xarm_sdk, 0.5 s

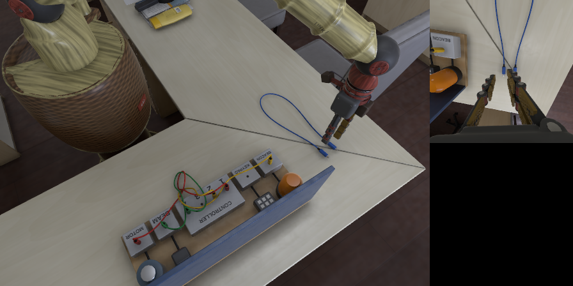R 827 -29 110, -2 -9 -100, 55 83 -9, 30. Base. Camera 634 -512 814, -16 47 -87, 97 24 -5
arm.set_servo_cartesian([826.9, -29.1, 109.8, -174.8, 1.9, 146.7])
arm.set_gripper_position(192)
base.move(0.0, 0.0, 0.0)

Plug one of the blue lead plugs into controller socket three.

arm.set_servo_cartesian([829.2, -30.1, 42.3, -180.0, -0.2, 140.4])
